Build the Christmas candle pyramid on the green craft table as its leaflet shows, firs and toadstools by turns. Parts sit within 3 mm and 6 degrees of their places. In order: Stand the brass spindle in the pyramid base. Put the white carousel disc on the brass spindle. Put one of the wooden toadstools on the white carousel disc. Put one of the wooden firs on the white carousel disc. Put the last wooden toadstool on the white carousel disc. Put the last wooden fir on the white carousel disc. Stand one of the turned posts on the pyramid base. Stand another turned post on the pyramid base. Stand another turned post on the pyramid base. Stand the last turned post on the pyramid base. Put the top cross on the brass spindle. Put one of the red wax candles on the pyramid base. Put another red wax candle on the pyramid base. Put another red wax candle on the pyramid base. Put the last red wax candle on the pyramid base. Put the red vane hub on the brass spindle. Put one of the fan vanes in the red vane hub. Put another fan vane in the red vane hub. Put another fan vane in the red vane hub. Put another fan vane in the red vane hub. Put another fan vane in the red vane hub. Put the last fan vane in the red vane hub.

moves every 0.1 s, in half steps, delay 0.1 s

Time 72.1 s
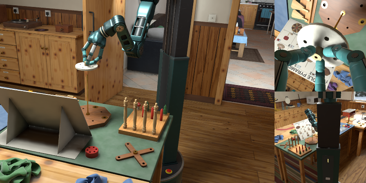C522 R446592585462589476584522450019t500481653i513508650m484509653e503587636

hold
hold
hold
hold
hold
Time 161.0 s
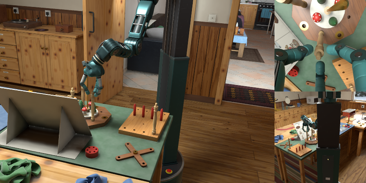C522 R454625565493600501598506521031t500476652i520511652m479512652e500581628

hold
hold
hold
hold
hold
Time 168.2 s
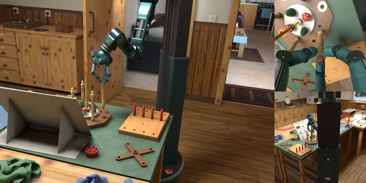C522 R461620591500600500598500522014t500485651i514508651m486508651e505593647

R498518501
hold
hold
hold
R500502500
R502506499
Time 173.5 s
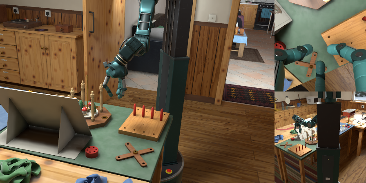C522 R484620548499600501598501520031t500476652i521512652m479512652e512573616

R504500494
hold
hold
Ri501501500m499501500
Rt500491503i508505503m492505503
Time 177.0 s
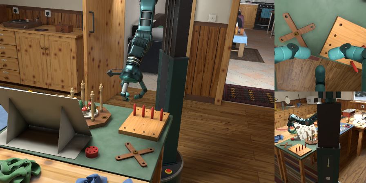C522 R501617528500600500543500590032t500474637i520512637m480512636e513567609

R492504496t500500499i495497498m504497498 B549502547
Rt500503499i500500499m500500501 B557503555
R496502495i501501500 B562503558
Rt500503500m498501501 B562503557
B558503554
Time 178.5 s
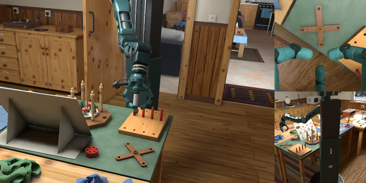C522 R507617503500600500514500599030t500476637i520511636m480511637e495567584

R501500502
hold
hold
hold
R497504499
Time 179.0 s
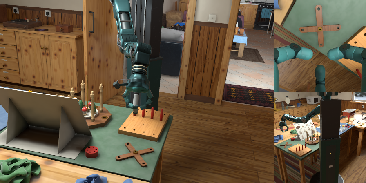C522 R507617503500600500514500599030t500476637i520511636m480511637e495568584

R499512498e500510500
R500522500e500524500
R501532502e500538500
R501544502e500544500
R500554500e500546500
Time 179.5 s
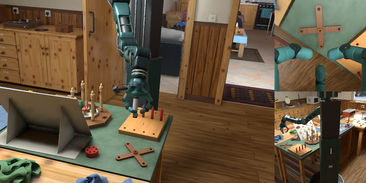C522 R507624503500600500514500599030t500476637i520511636m480511637e495574584

R499556498e500546500
R500548500e500546500
R500544500e500544500
R501542502e500544500
R500544500e500544500
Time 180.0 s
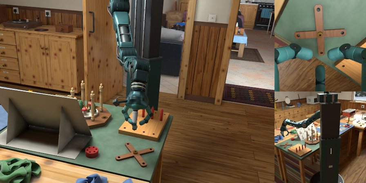C522 R507637503500600500514500599030t500476637i520511636m480511637e495586584

R500544500e500544500
R500544500e500544500
R500542500e500544500
R498544501e500544500
R498542501e500544500
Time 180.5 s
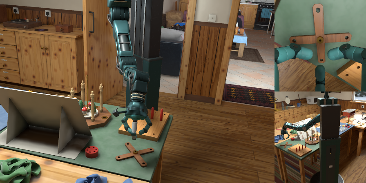C522 R507649503500600500514500599030t500476637i520511636m480511637e495598584

R500542500e500544500
R500544500e500544500
R500542500e500542500
R500538500e500542500
R500530500e500542500
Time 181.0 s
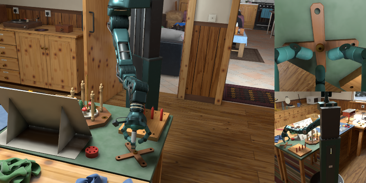C522 R507660503500600500514500599030t500476637i520511636m480511637e495609584

R500518500e500528500
hold
hold
hold
hold
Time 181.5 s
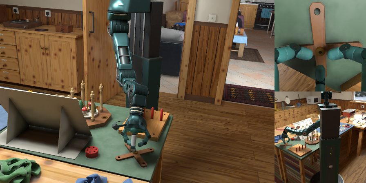C522 R507662503500600500514500599030t500476637i520511636m480511637e495612584

R505518502
R508534504
R508540504
R503534501
R500522500
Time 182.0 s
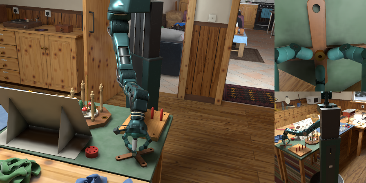C522 R509669503500600500514500599030t500476637i520511636m480511637e495613585

hold
hold
Rt500503500i498499500m502499500
R500502500t500505500i496498500m504498500
R501504502
Rt500504500i496498500m504498500
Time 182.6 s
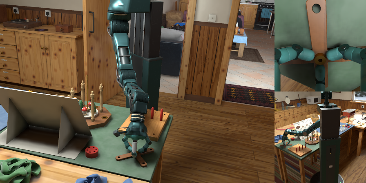C522 R509670503500600500514500599022t500481636i517510636m483510636e495613585

Rt500503500i496498500m504498500
R498504501t500503500i496498500m504498500
Rt500498500i496498500m504498500
Rt500501499i498499499m502499499
Rt500504497i495497496m505497496
Rt500507496i493496494m508495494
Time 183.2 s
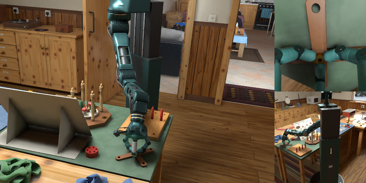C522 R509670503500600500514500599016t500483636i513508636m486508636e495613585

R500502500t500505497m507496495
hold
hold
R500502500
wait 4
R500492500 B500500500
R500484500
R500484500
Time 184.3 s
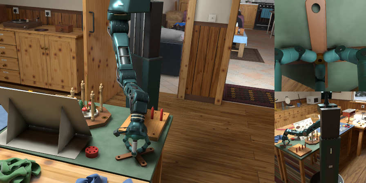C522 R509669503500600500514500599015t500484635i513508635m487508635e495613585

hold
hold
hold
hold
R500494500
R500486500e500484500
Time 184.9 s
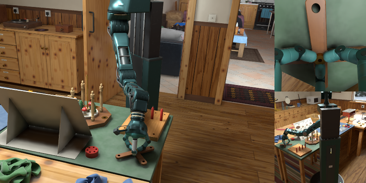C522 R509668503500600500514500599015t500484635i513508635m487508635e495613585

R500476500e500472500
R500466500e500462500
R500458500e500460500
R500448500e500456500
R500444500e500454500
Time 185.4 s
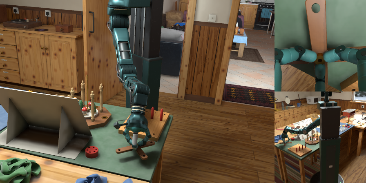C522 R509658503500600500514500599015t500484635i513508635m487508635e495604585

R500448500e500454500
R498454501e500456500
R498456501e500456500
R500456500e500456500
R500458500e502456499
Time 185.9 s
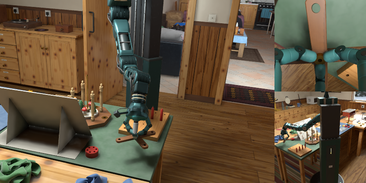C522 R509646503500600500514500599015t500484635i513508635m487508635e495592585

R500458500e500456500
R500454500e500456500
R500456500e500456500
R500456500e500456500
R501456502i494495496m506495496e500456500
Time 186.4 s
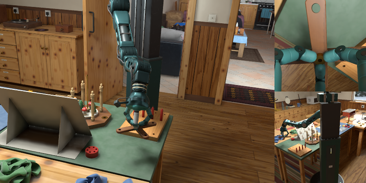C522 R509634503500600500514500599015t500484635i513508635m487508635e495581585

R501454502i494495496m506495496e500456500
R500456500i494495495m506495495e500456500
R498456501i494495495m506495496e500456500
R498454501i494495495m506495496e500456500
R500456500i494495495m506495496e500456500
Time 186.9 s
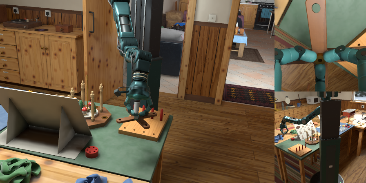C522 R508623503500600500514500599015t500484635i513508635m487508635e495569585

R500458500i494495495m506495495e502456499
R500458500i494495495m506495495e500456500
R500456500i494495495m506495496e500456500
R500460500i494495495m506495496e500456500
R500466500i494495495m506495496e500458500
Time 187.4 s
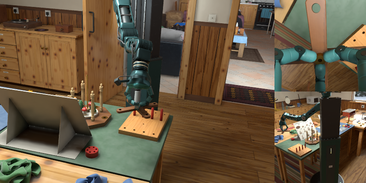C522 R509612503500600500514500599015t500484635i513508635m487508635e495558585

R500476500i494495495m506495496e500466500
R500486500i494494495m506495496e500482500
Ri494494495m506495496
Ri494494495m506495496
Ri494494495m506495496
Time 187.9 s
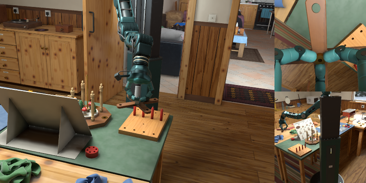C522 R509609503500600500514500599015t500484635i513508635m487508635e495553585

Ri494494495m506494496
Ri494494495m506494495
Ri494494495m506494495 B496500503
Ri494494495m506494495 B483500510
Ri494494495m506494496 B467499520
R509496507i494494495m506494496 B457499531
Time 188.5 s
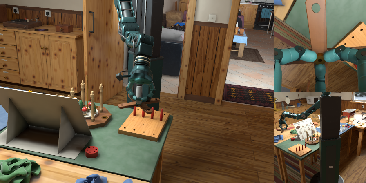C522 R515609506501600500512499599015t500484635i513508635m487508635e502553589

Ri494494495m506494495 B456498532
Ri494494495m506494495 B464499526
Rt500504498i494494495m506494495 B479499516
R484504491i494494495m506494495
Ri494494495m506494495
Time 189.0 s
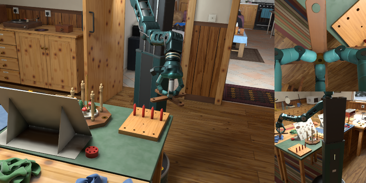C522 R542608520499600499504501600015t500484635i513508635m487507635e519554599

R486504490i494494495m506494495
Ri494494495m506494496
Ri494494495m506494496
Ri494494495m506494496
Ri494494495m506494495
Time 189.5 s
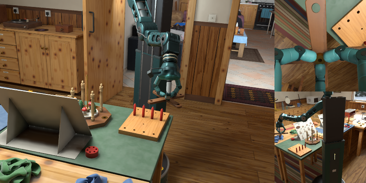C522 R540608518500600500505500600015t500484636i513508635m487507636e519554598

Ri494494495m506494495
Ri494494495m506494495
Ri494494495m506494495
R498498505500502500500i494494495m506494495
R485496516500510500500i494494495m505494495
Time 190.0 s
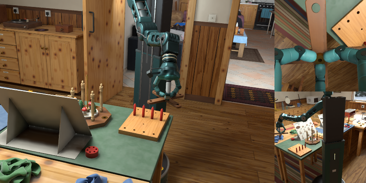C522 R539609518500600500505500600015t500484636i513508635m487507636e518554598

R463494527500518500500i494494495m505494495
R438494540500528500500i494494495m505494495
R420492549500538500500i494494495m505494496
R411492559500542500500i494494495m505494496
R408490562503544501500i494494495m505494496
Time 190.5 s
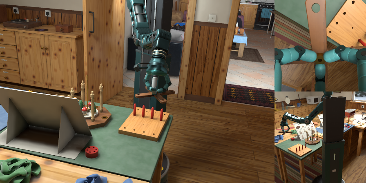C522 R523607529501600499532501595015t500484635i513508635m487507635e511565608

R409490564503546501500i494494495m505494496
R408490562503546501500i494494495m505494496
R407492560503546501500i494494495m505494496
R407492558503546501500i494494495m505494496
R405490561503546501500i494494495m505494496
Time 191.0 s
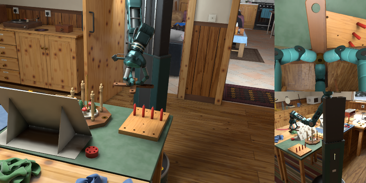C522 R499604545501600499567500574015t500484635i513508635m487507635e503574618

R406490563501544502500i494494495m505494496
R408490562501544502500i494494495m505494496
R407492560503546501500i494494495m505494496
R407492560502546499500t500505497i494494495m505494495
R405494561502546499500i494493495m505494495
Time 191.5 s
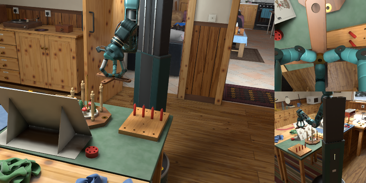C522 R475602561501600499591500541015t500484635i513508635m487507635e494578625

R405494561503546501500i494493495m505494496
R407494560501544502500i494493495m505494496
R409494560501544502500i494493495m505494496
R415498557503542501500i494493495m505494496
R428506546503534501500i494493495m505494496
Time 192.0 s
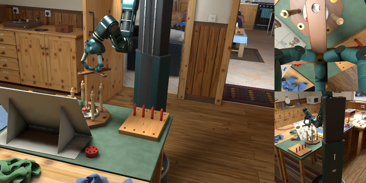C522 R451601577501600499600499502015t500484635i513508635m487508635e486579630

R449516534501524502500i494493495m505494496
R473526519501514502500i494493495m505494496
R492526507i494493495m505494496
R500516500i494493495m505494496
Ri494493495m505494496
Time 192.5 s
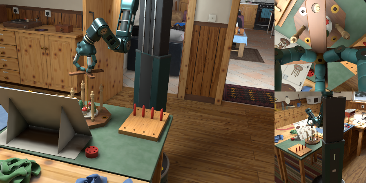C522 R444606582500600500600500490015t500484635i513508635m487508635e485580633

Ri494493495m505494496
Ri494493495m505494496
R498500501i494493495m505494496
R500504500i494493495m505494496
R500508500499500498500i494493495m505494496
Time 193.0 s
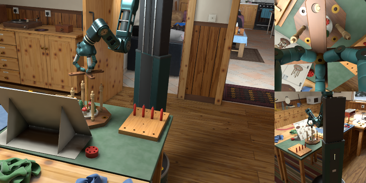C522 R444606582500600500600500490015t500484635i513508635m487508635e485580633

R500508500i495493495m505494496
R500506500i495493495m505494496
R500504500i495493495m505494496
R500504500i495493495m505494496
R500506500i495493495m505494496
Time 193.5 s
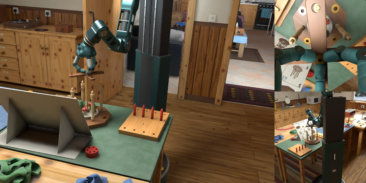C522 R444608582501600500600499490015t500484635i513508635m487508635e485580634

R500508500i495493495m505494496
R500508500i495493495m505494496
R500508500i495493495m505494496
Ri495493495m505494496
Ri495493495m505494496
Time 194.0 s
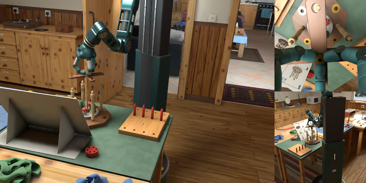C522 R444610582501600500600499490015t500484635i513508635m487507635e485580634

Ri495493495m505494496
Ri495493495m505494496
R501504502i495493495m505494496
R501518502i495493495m505494496
R500532500i495493495m505494496
R500542500i495493495m505494496
R500544500i495493495m505494496
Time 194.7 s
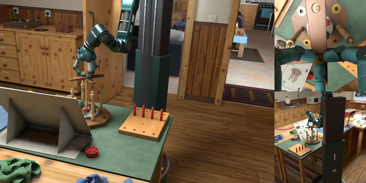C522 R444614582501600500600499490015t500484635i513508635m487507635e486581636

R500538500i495493495m504494496
R500526500i495493495m504494496
R500512500i495493495m504494496
R500504500i495493495m504494496
Ri495493495m504494496
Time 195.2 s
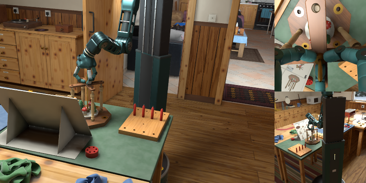C522 R444621582501600500600499490015t500484635i513508635m487508635e487582638

Ri495493495m504494496
Ri495493495m504494496
R502504499502500499500i495493495m504494496
R502506499i495493495m504494496
R500506500i495493495m504494496
R500506500i495493495m504494496
